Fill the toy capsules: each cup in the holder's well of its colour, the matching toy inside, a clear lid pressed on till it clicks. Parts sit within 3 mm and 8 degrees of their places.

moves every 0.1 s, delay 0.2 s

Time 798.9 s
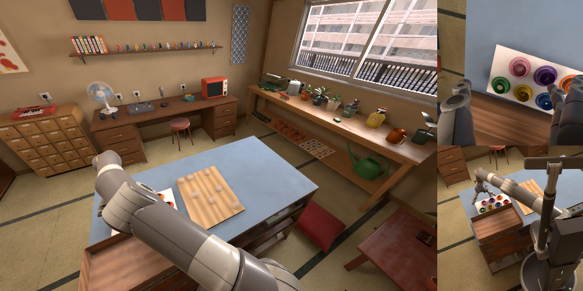C538 R375683368489599491576515564152t500407676i530623659m500590678r470625657e447586305

R532507513500496499500
R518513507500498499500
R507513502
R502509500
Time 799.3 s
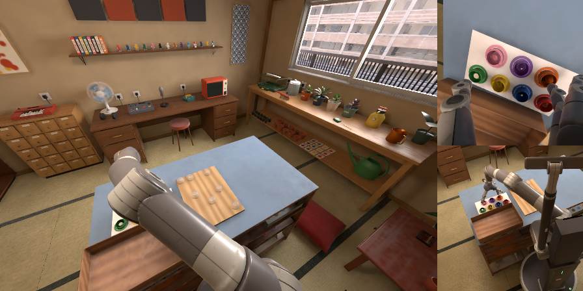C538 R391685374490599490571514569152t500407676i530623659m500590678r470625657e452577308

R501505500
R500503500
hold
hold
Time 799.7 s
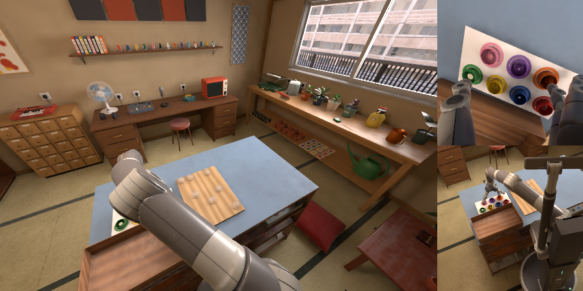C538 R393688375490599490571514569152t500407676i530623659m500590678r470625657e452578309

hold
R502503501
R504507502
R504511502
R503512501
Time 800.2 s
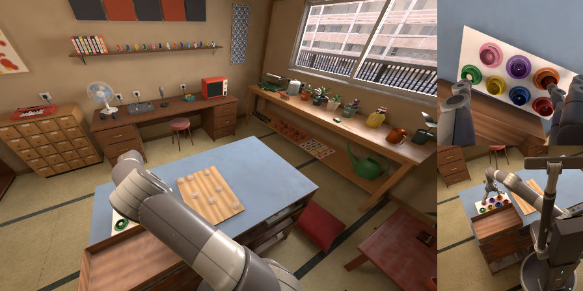C538 R393689375490599490571514569152t500407676i530623659m500590678r470625657e452579309

R501509500
hold
R500501500
hold
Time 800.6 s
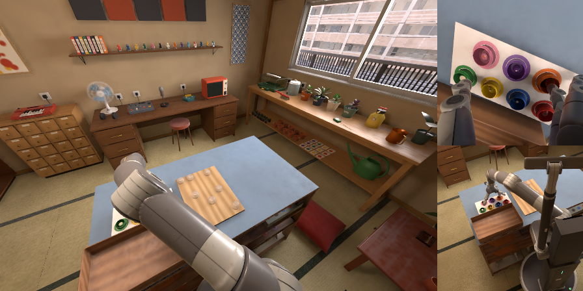C538 R394694375490599490571514569152t500407676i530623659m500590678r470625657e452581310

hold
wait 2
R500501500
R500502500m500501500
hold
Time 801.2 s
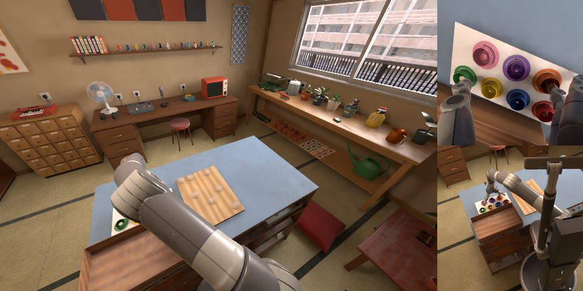C538 R394694375490599490571514569152t500407676i530623659m500590678r470625657e452581310

hold
R500501500
hold
Rm500499500
hold
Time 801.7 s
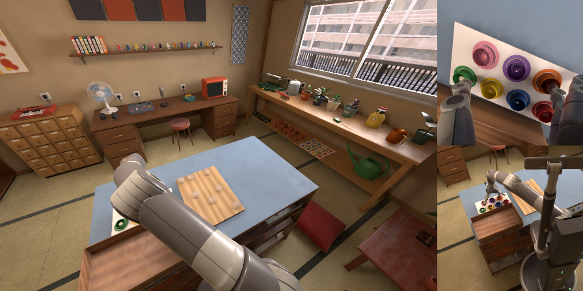C538 R394694375491599491571513569152t500407676i530623659m500591678r470625657e451581310

hold
R500501500
R500502499
R500502498
R499502498
R499501498
R499501497m500498501
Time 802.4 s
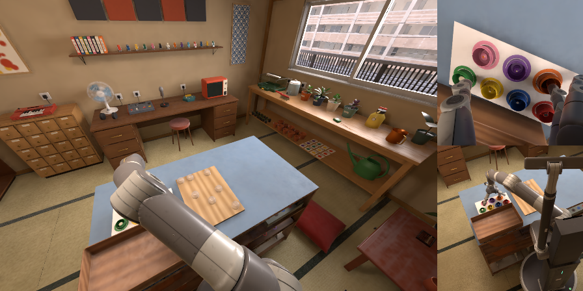C538 R394694375491599491571513569152t500407676i530623659m500591678r470625657e451581310

R499501497
R499501497
R499502497m500497502
R499502497m500496502
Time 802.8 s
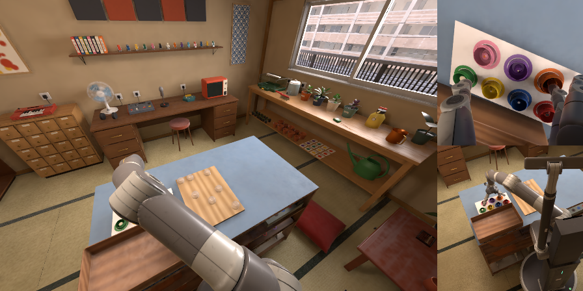C538 R393694374491599491571513569152t500407676i530623659m500592677r470625657e451581309

R499502497m500495502
R499502497
R499502496m500494502
R499503496
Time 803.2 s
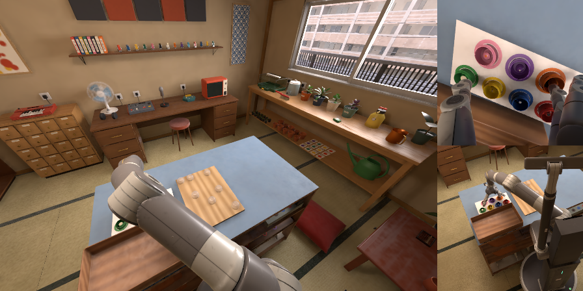C538 R393694373491599491571512570152t500407676i530623659m500593677r470625657e451581308

hold
R500502499m500495502
R500499500
R500494500
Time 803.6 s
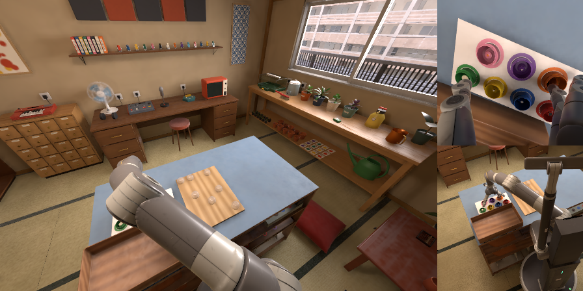C538 R392694372491599492571512570152t500407676i530623659m500591678r470625657e450580308

R500490500
R501487500m500499500
R501489500m500503499
R501491500
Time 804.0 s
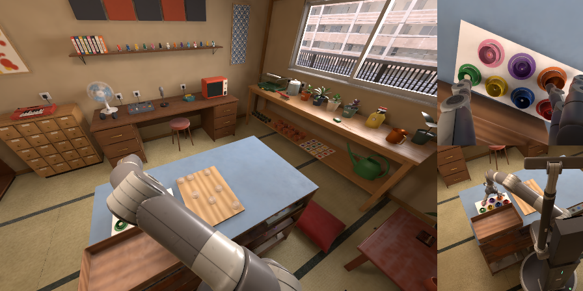C538 R393692372491599491571513569152t500407676i530623659m500587679r470625657e451579308

R500495500m500503499
hold
hold
hold
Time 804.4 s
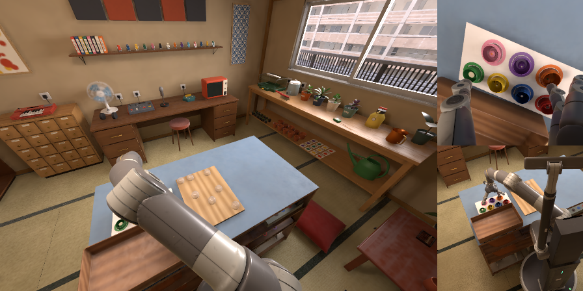C538 R393688372490599490571514569152t500407676i530623658m500590679r470625657e452577307

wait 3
R500502501
R499505502
R498508503
R498510504
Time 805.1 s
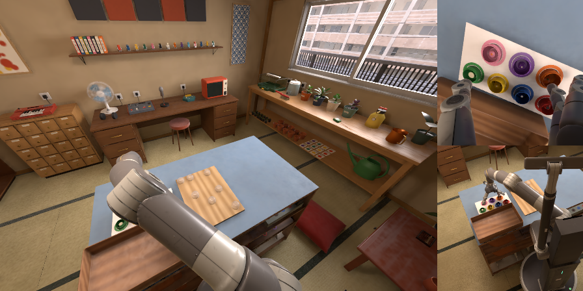C538 R393689373490599490571514569152t500407676i530623658m500590678r470625657e452577308

R499511503
R500510501
R500507499
R500504499
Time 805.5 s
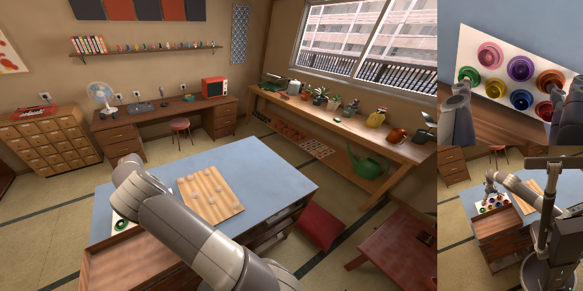C538 R392694374490599490571514569152t500407676i530623658m500590678r470625657e451581309

hold
R500502500
hold
hold
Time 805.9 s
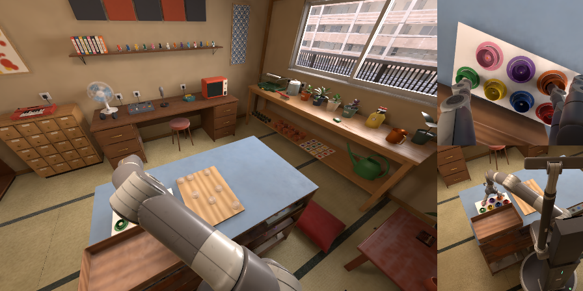C538 R392695374491599490571513569152t500407676i530623658m500591678r470625657e451582309

hold
R500501499
R499501498
R499501497
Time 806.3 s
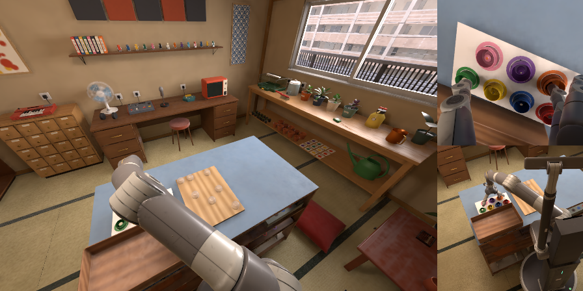C538 R392695374491599491571513569152t500407676i530623658m500591678r470625657e451582309

R499501497m500498501
R499501497m500497501
R499501497
Rm500496502
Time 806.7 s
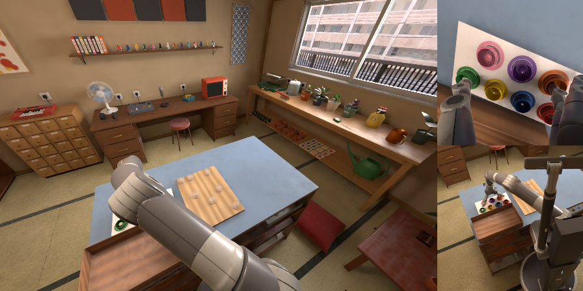C538 R391695373491599491571513570152t500407676i530623658m500593677r470625657e451582309

R500500499
R500496499m500495502
R500492500
R500489501
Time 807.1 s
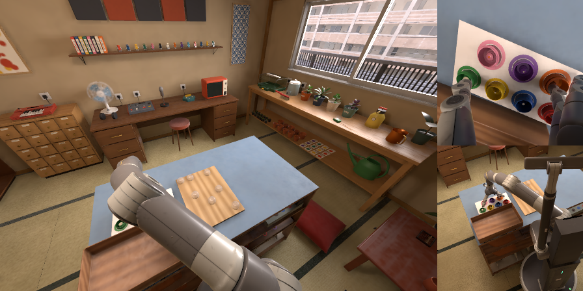C538 R391695372491599491571513569152t500407676i530623658m500592678r470625657e450581308

R501487501m500501500
R501488501m500502499
R501491500m500502499
R500495500
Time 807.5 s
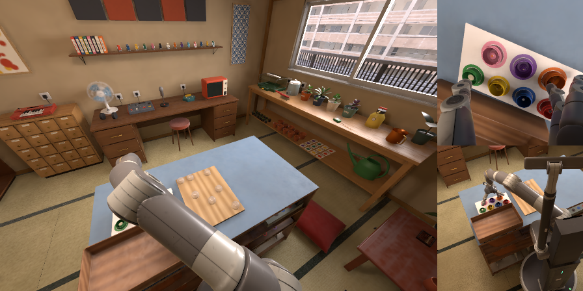C538 R391690372490599490571514569152t500407676i530623658m500589679r470625657e452579308

R500498500
hold
hold
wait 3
R500503501
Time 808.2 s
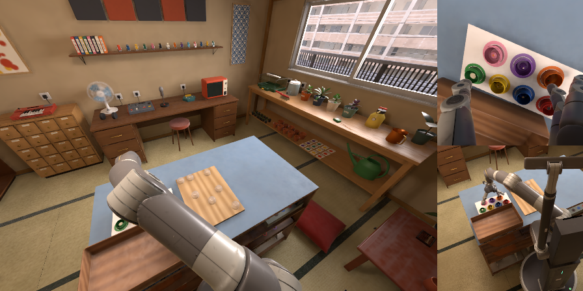C538 R392688372490599490571514569152t500407676i530623658m500590678r470625657e452578308

R500507501
R500513502
R501515502
R501513501
R500507501
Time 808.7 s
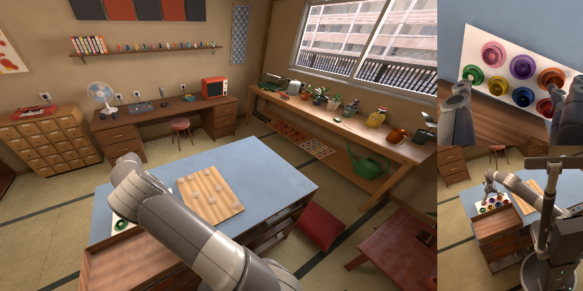C538 R391692373490599490571514569152t500407676i530623658m500590678r470625657e451580309

R500504500
hold
R501502501
hold
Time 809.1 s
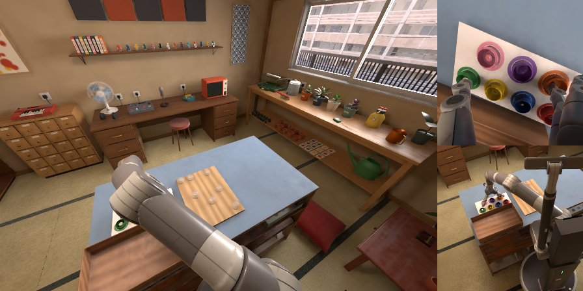C538 R391695373490599490571514569152t500407676i530623658m500591678r470625657e451582309

R502501502
hold
R501501502
R501502502
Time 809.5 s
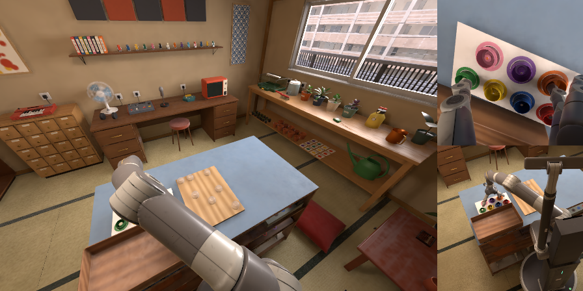C538 R392695374491599491571513569152t500407676i530623658m500590678r470625657e451582309

R501502502
R501501502
hold
R501501501
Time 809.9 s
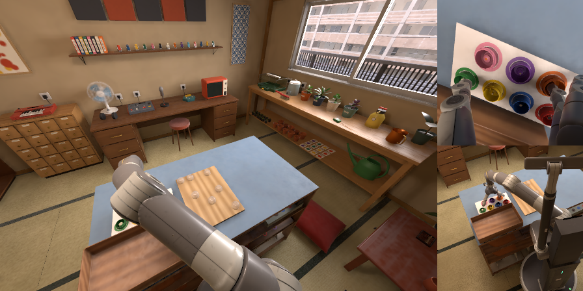C538 R392695374491599491571513569152t500407676i530623658m500590678r470625657e451582310

R501497500
R501493500m500500501
R501488501
R501485501
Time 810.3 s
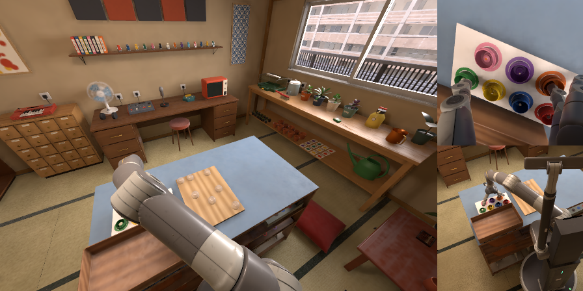C538 R392695374491599491571513569152t500407676i530623658m500590678r470625657e451582310

R500487500m500499500
R500491499e499498496
R500495500
hold
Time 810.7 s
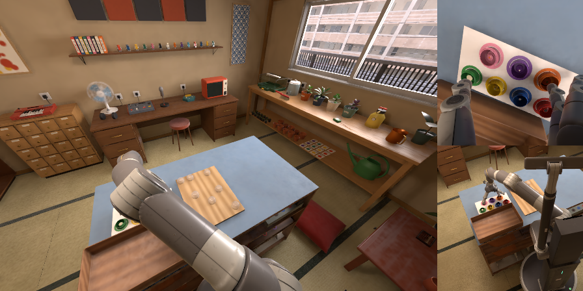C538 R392689375490599490571514569152t500407676i530623658m500590679r470625657e452579310

R500500500
hold
hold
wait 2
R500503500
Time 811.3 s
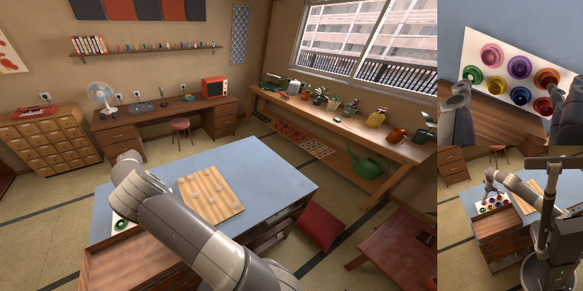C538 R392688375490599490571514569152t500407676i530623658m500590678r470625657e452579309

R500507499
R500512499
R499515499
R499512499
R500508499
